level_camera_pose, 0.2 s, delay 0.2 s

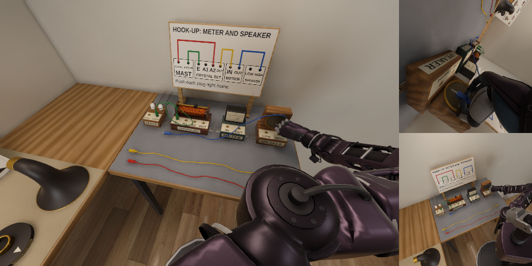R 342 458 451, 13 25 96, -99 2 13, 3, tips 16 27 90, 15 48 91, 6 38 53, -9 36 47, -18 35 43. Base. Head -46 49. Camera 558, 0 75 66, 100 0 0
R585614363513525596401502513003t500500500i500500500m500500500r500500500l500500500 B500500500 E500500

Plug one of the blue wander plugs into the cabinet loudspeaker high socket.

R586618363513525596401503513000t501506497i501495498
